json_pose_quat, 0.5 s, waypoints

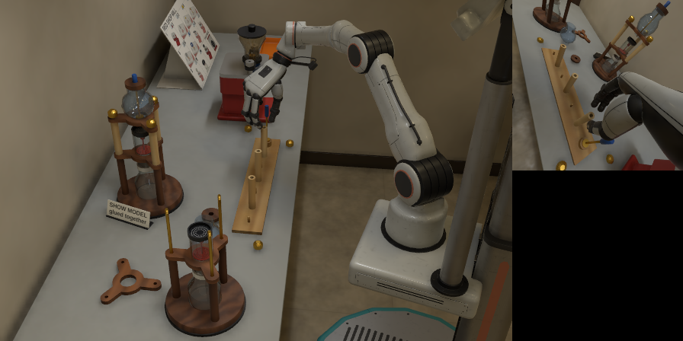R 623 -316 156, 0 0 -100, 55 84 0, 34, tips 22 39 177, 34 94 177, 9 94 178, -14 57 94, -30 55 85. Base. Camera -57 1322 1244, 32 -74 -59, -92 -39 -1
{"arm": {"position": [0.623, -0.316, 0.156], "rotation": [0.001, 0.287, 0.958, 0.000], "gripper": 0.034, "thumb": [0.022, 0.039, 0.177], "index": [0.034, 0.094, 0.177], "middle": [0.009, 0.094, 0.178], "ring": [-0.014, 0.057, 0.094], "little": [-0.030, 0.055, 0.085]}, "base": [0.000, 0.000, 0.000]}

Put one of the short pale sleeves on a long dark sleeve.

{"arm": {"position": [0.623, -0.314, 0.122]}}
